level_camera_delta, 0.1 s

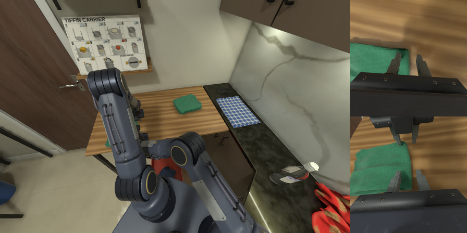R -247 670 432, -31 57 76, 95 12 30, 35. L -285 671 551, -20 95 26, 95 12 30, 36. Base. Head 29 49. Camera 719, 0 75 66, 100 0 0

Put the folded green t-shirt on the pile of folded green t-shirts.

R499507499 L500507499501499500500 B500500500 E501500
